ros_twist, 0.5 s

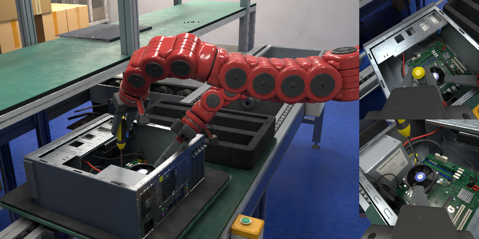R 749 208 952, 47 53 -70, 52 -81 -26, 0. L 823 276 1075, 49 -28 -83, -55 -84 -4, 23. Camera 238 1121 1518, 40 -83 -38, -90 -43 -1

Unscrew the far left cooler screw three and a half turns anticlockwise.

right_twist: {linear: {x: 0.000, y: -0.002, z: 0.000}, angular: {x: 0.00, y: 0.00, z: 0.00}}
right_gripper: {position: 0.000}
left_twist: {linear: {x: 0.001, y: -0.002, z: -0.015}, angular: {x: 0.00, y: 0.00, z: 0.00}}
left_gripper: {position: 0.000}
